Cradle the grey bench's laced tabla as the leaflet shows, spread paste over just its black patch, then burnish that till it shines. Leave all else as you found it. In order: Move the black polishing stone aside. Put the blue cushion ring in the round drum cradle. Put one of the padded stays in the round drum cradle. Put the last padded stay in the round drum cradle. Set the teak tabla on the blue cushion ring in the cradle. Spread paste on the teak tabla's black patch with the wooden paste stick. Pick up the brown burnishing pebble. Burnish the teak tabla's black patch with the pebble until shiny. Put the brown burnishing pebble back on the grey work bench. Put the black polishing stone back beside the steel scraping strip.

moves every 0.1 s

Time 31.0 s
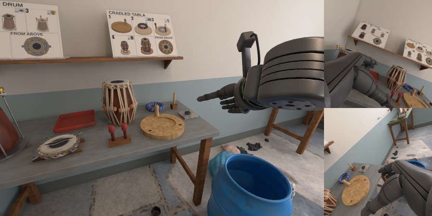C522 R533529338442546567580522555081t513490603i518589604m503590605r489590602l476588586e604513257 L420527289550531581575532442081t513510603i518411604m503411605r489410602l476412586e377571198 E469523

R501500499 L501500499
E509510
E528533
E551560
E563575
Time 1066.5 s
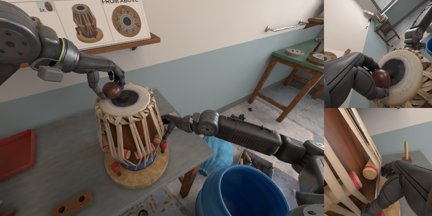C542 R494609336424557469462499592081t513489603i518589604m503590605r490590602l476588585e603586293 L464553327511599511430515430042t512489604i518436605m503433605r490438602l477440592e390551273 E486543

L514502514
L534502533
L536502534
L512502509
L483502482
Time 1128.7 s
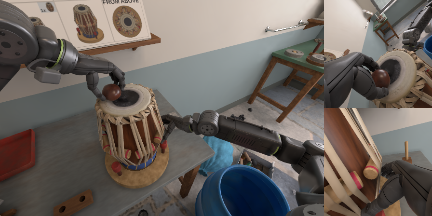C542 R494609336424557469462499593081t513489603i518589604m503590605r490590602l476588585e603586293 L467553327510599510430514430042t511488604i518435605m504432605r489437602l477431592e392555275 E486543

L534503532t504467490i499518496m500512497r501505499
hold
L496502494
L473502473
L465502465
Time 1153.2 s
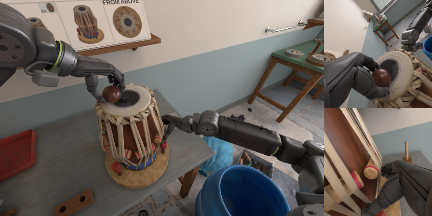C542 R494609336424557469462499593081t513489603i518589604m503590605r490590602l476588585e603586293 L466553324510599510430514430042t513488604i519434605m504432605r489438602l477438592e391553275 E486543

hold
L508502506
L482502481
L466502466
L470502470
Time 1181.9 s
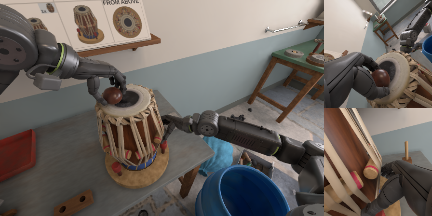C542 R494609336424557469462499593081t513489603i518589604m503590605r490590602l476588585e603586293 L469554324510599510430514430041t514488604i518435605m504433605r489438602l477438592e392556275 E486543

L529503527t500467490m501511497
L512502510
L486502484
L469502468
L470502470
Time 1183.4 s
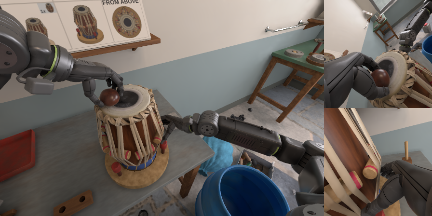C542 R494609336424557469462499592081t513489603i518589604m503590605r490590602l476588585e603586293 L466554320510599510430514430042t513487604i518434605m504432605r489437602l477438592e390556273 E486543

L525503525
L534503533
L528503526
L502503500
L477503476
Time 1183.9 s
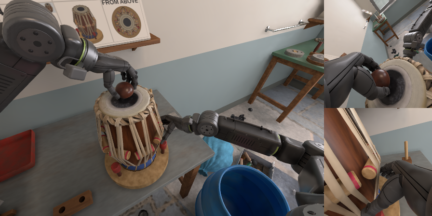C542 R494610336424557469462499592081t513489603i518589604m503590605r490590602l476588585e602586292 L473554328510599509430513430041t514487604i518435605m504432605r489438602l477438592e397554280 E486543

L465502464
L468502468
L493502493
L521502520
L538502536t500467490i499518496
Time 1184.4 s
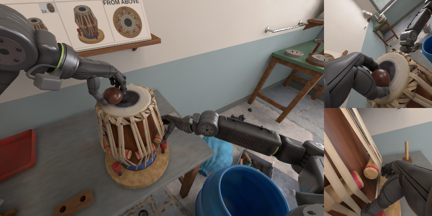C542 R494609336424557469462499593081t513489603i518589604m503590605r490590602l476588585e603586293 L469554324510599510430514430041t514488604i518435606m504432605r489438602l477438592e392556275 E486543

L537503534
L510503508
L481502480
L461502462
L459502460
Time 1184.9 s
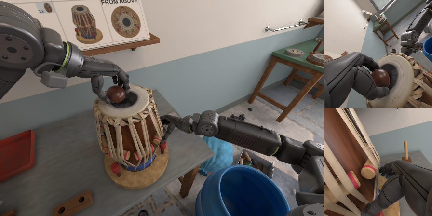C542 R494610336424557469462499592081t513489603i518589604m503590605r490590602l476588585e602586292 L467554322510599510430514430041t513488604i518435605m504432606r489437602l477438592e392555276 E486543

L485502485
L515502513
L525502523
hold
hold
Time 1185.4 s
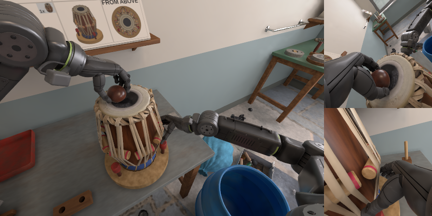C542 R494610336424557469462499592081t513489603i518589604m503590605r490590602l476588585e602586292 L470554324509599509430513430041t513488604i518436605m504433605r489438602l477438592e393555276 E486543

hold
hold
hold
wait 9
L501501500e497497498
Lt500474494i499512498m500508498r501504499e496494497
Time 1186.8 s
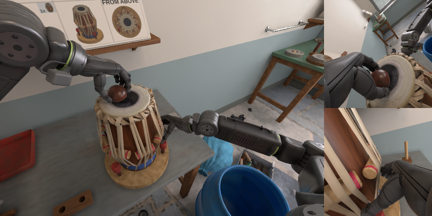C542 R494609336424557469462499592081t513489603i518589604m503590605r490590602l476588585e603586293 L470553325510599509430513430041t513488604i518436605m504433605r489438602l477438592e393554277 E486543

L501500499t500491499i500504499m500503499r501501500
Lt500501500i500499500m500499500r500499500l500499500
Lt500501500i500499500m500499500r500499500l500498500
Lt500501500i500498500m500498500r500498500l500497500
L500500499t500501500i500497500m500497500r500497500l500497500
Lt500505500i500494500m500494500r500492500l500493500
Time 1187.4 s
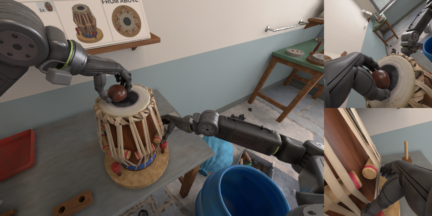C542 R494609336424557469462499592081t513489603i518589604m503590605r490590602l476588585e603586293 L470553325510599509430513430048t513492604i518433605m503430605r489435602l476435592e393552276 E486543

Lt500507500i500494500m500494500r500491500l501491500
Lt500504500m500497500l501493500
Lt500501500m500501500
Lt500498500m500501500
Lm500501500l500499500
Lr501500500
Ll500498500
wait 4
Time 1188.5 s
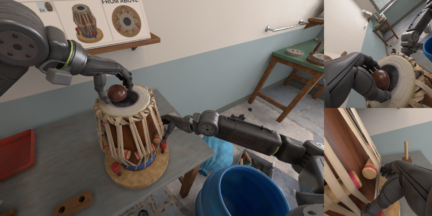C542 R494609336424557469462499592081t513489603i518589604m503590605r490590602l476588585e603586292 L470553325510599509430513430056t513495604i518427605m503427605r490427602l477425592e393552276 E486543

L498499499
L497498500e496496496
L498498500501499499500e496495496
hold
hold
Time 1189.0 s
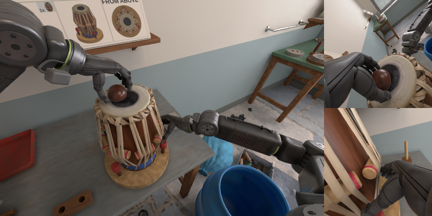C542 R494609336424557469462499592081t513489603i518589604m503590605r490590602l476588585e603586292 L470553325510599510430514430056t513495604i518427605m503427605r490427602l477425592e392551275 E486543

L499500499500500500500
hold
Lt500494500i500505500m500505500r500505500l500504500
L500499498l500504500
Lt500494500i500505500m500505500l500503500
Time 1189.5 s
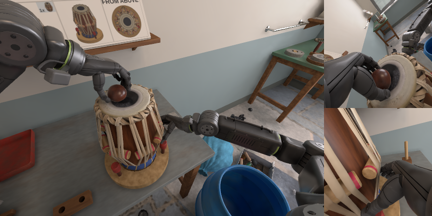C542 R494609336424557469462499592081t513489603i518589604m503590605r490590602l476588585e603586292 L469553325510599510430514430048t513491604i518432605m503431605r490431602l478431593e392551275 E486543

Lt500499500i500505500m500505500r500505500l499500499
Li500505500m500502500r500505500l499498498
Lt500499500i499500500m500501500r500506500l499499498
Lt501485499i499505499m500502499l499505498
Lt502472495i499511498m500506498
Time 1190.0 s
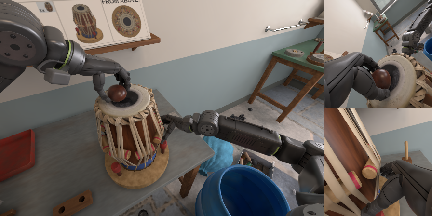C542 R494609336424557469462499592081t513489603i518589604m503590605r490590602l476588585e603586292 L470553325510599510430514430045t513490604i517434605m503432605r490437602l477434592e392551275 E486543

Lt503465491i500517497m500509498
Lt502468491r500505499
Lt502467490i500519496m501512497r500506499l500502500
Li499520496
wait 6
Lt500468490m500512498r501506499
hold
hold
hold
hold
hold
L500501499
L500502499500501501500
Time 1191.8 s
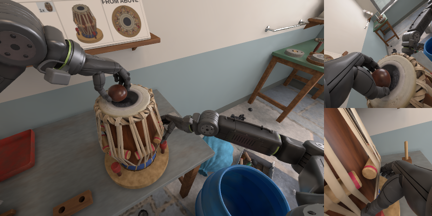C542 R494609336424557469462499592081t513489603i518589604m503590605r490590602l476588585e603586292 L470553325510599510430514430042t513488604i518434605m503432605r489438602l476438591e392551275 E486543

hold
L502503502
L516503515500500500500
L528502526
L514503512t500466490i500518496m501510498
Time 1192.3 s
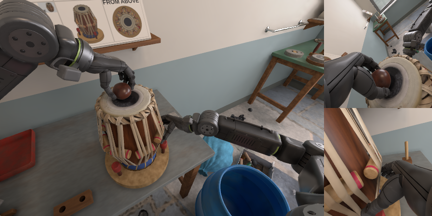C542 R494609336424557469462499593081t513489603i518589604m503590605r490590602l476588585e603586293 L474553329510599510430514430042t513489604i517435605m503433605r489439602l476438591e396551279 E486543

L489503487
L464503463
L456502456
L476502477
L506502506
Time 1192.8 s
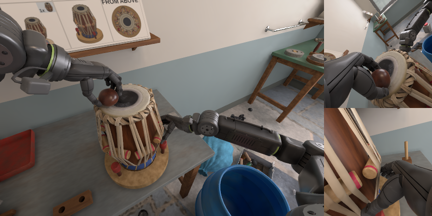C542 R494609336424557469462499592081t513489603i518589604m503590605r490590602l476588585e603586293 L464553320510599511430515430042t512488604i518434605m503432606r490438603l476438591e387553270 E486543

L533502532
L542503540
L525503521
L498503495
L472503471
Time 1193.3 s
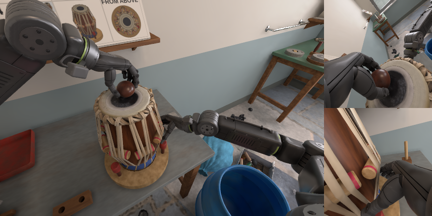C542 R494609336424557469462499592081t513489603i518589604m503590605r490590602l476588585e602586292 L474553329510599510429514430042t511488604i518434605m503432606r490438603l476438591e395551279 E486543

L461502461
L474502474
L497502497
L523502523t503467490m500512497
L537503535
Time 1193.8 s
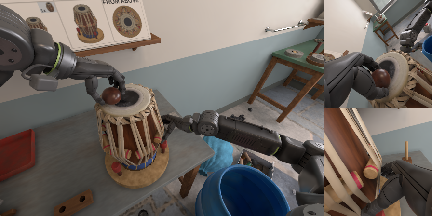C542 R494609336424557469462499593081t513489603i518589604m503590605r490590602l476588585e603586293 L468553323510599510430514430042t511488604i519435605m503432606r490438603l476438591e391553274 E486543

L527503525
L507502504
L481502480
L466502466
L471502471
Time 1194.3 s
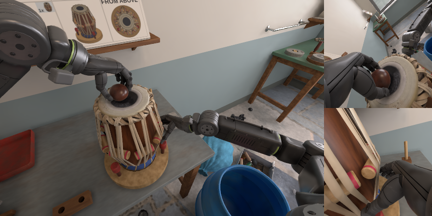C542 R494609336424557469462499592081t513489603i518589604m503590605r490590602l476588585e602586292 L469553324510599510430514430042t512488604i518435605m503432605r490438603l476438591e391553274 E486543

L488502488
L514502514
L532503531
L531503528t503466490m500511498
L517503513
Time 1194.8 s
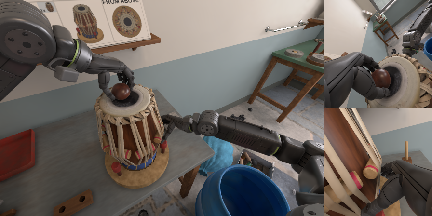C542 R494609336424557469462499593081t513489603i518589604m503590605r490590602l476588585e603586293 L473553328510599509429514430042t512489604i518435605m503433605r490439602l476438591e395552279 E486543

L490502488
L471502471
L468502468
hold
L502503501
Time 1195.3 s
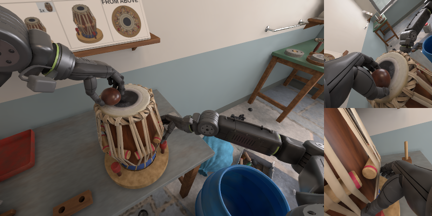C542 R494609336424557469462499592081t513489603i518589604m503590605r490590602l476588585e603586293 L466553321510599511430515430042t513488604i518435605m503432605r490438602l476438591e389554272 E486543

L521502520
L523502522
hold
hold
hold
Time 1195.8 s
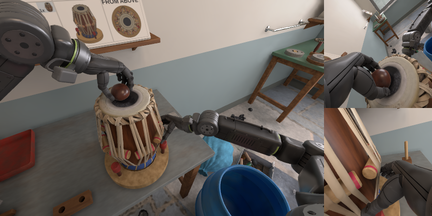C542 R494609336424557469462499592081t513489603i518589604m503590605r490590602l476588585e603586293 L471553326510599510430514430042t513489604i518435605m503433605r490439602l476438591e394553277 E486543

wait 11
Lt500466490i498518496m501511498
hold
hold
hold
hold
L490503489
L475503473
